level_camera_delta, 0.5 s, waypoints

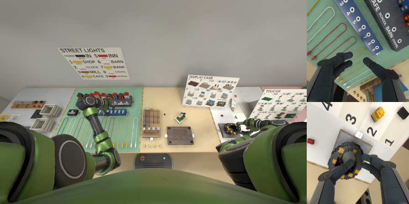R 678 799 221, 2 100 -3, 54 -4 -84, 18, tips 0 -18 145, 12 17 147, -12 17 147. L -340 737 351, 0 100 0, 67 0 74, 24, tips 0 21 146, 12 -20 147, -12 -20 147. Base. Head 0 59. Camera 890, 0 86 51, 100 0 0

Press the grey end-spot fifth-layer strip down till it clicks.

R494500509t500500500i500499500m500500500 L500500500500500500501t500499500i500501500m500500500 B500500500
